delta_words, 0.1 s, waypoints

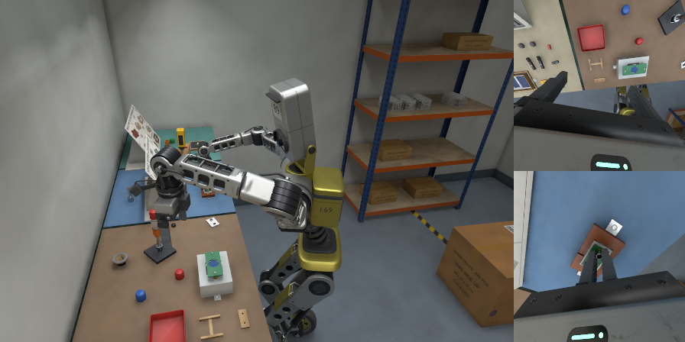R -251 952 1532, 2 100 -2, 54 1 84, 10. L -212 594 721, 0 100 0, 13 0 99, 110. Base. Camera 991, 1 49 87, 100 -2 0

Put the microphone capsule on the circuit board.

R right 0 tipaway 0 close 5 B500500501
